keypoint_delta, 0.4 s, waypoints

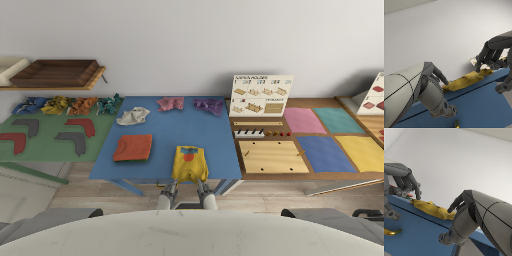R 34 751 151, -35 54 76, -1 -82 58, 38, tips 12 13 134, 16 88 135, 7 47 80, -11 43 71. L -83 750 150, 34 54 77, 0 82 -58, 39, tips 12 -13 134, 16 -89 135, 7 -47 80, -11 -44 71. Base. Head 0 54. Camera 1529, 0 81 59, 100 0 0

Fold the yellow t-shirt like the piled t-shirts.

R497494547499503498499496503t500501500i500500500m500500500r500500499 L506495548500496503500504498t500500500i500501500m500500500r500500499 B500500500
